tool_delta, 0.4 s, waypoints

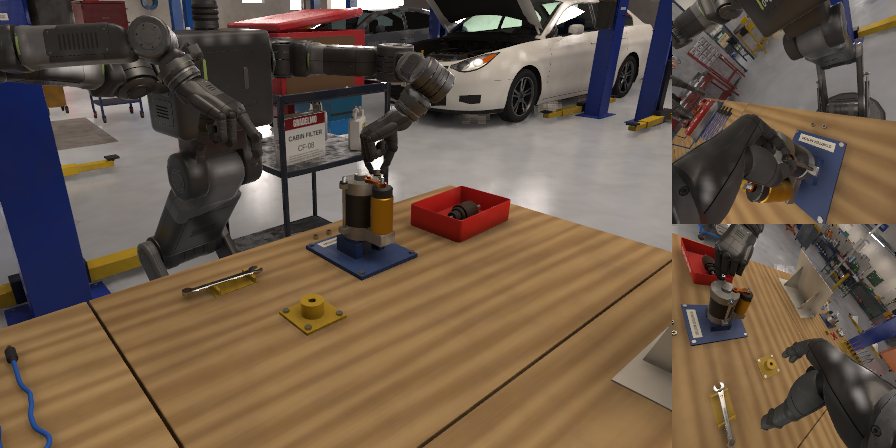R -198 230 872, 0 100 0, 97 0 -23, 92, tips 15 -7 124, 24 100 125, 6 100 125, -10 40 66, -22 39 59. L 87 319 1074, -2 100 1, 100 2 -2, 2, tips 18 -35 124, 16 -58 125, 7 -45 63, -11 -43 56, -22 -41 51. Base. Camera 1312, -1 39 92, 100 2 0

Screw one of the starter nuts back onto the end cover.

R499500500t500500500i500500500m500500500r500500500l500500500 L500496475500500497506t499504500i499495500m500500500r500500500l500500500 B500500500
